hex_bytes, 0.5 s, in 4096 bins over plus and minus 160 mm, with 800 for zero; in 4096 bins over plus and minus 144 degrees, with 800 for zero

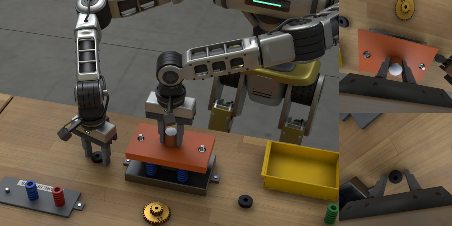R -196 958 968, 0 100 0, -84 0 54, 50. L -1 856 927, 0 100 0, -97 0 26, 31. Base. Camera 972, 0 64 77, 100 1 0

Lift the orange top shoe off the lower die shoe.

8027F775B8008008008B58047FC6187FE800801FF7800800800
